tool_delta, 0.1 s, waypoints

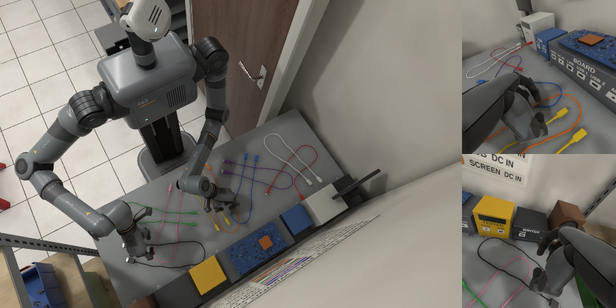R -214 1182 88, 23 97 12, 14 9 -99, 13, tips 17 26 108, 26 67 109, 6 44 75, -13 40 67. L 72 1285 240, 5 92 -39, -93 -10 -35, 10, tips 17 -28 107, 26 -65 109, 6 -44 75, -13 -40 67. Base. Camera 1342, 7 93 36, 100 -7 0

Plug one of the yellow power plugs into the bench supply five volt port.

R501500500500499500500t500500500i500500500m500500500r500500500 L505501509500500499499t500501500i500500500m500500500r500500499
